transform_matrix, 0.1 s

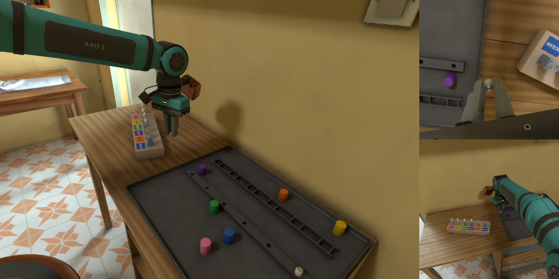R 661 -55 911, -1 -1 -100, -27 96 -1, 14. Camera 289 -605 1278, 60 61 -51, 73 -68 5
matrix: -0.963 -0.269 -0.006 0.661 -0.269 0.963 -0.007 -0.055 0.008 -0.005 -1.000 0.911; gripper: 0.014

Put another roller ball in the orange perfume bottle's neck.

matrix: -0.963 -0.269 -0.004 0.663 -0.269 0.963 -0.001 0.017 0.004 0.000 -1.000 0.911; gripper: 0.009
